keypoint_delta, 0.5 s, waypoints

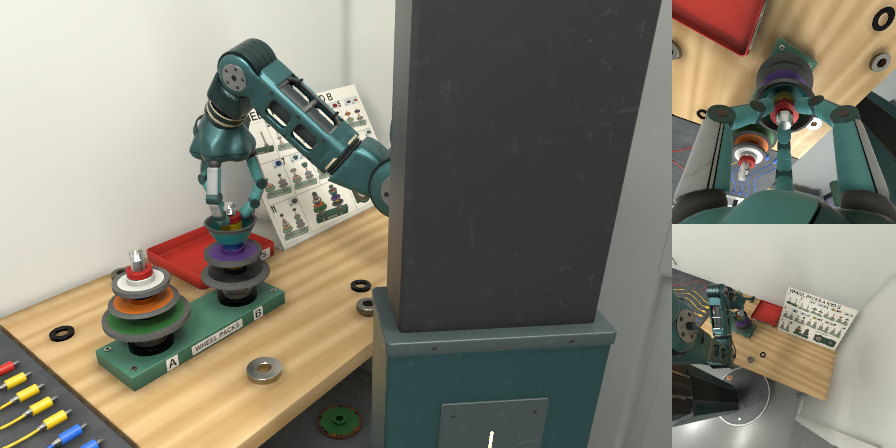R -175 356 840, 0 100 0, 75 0 -66, 30, tips 0 -22 152, 20 12 152, -22 12 152. Base. Camera 541, 0 41 91, 100 1 0

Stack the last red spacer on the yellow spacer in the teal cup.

R500462480491499508510499492t500492500i507504500m493504500 B500500500
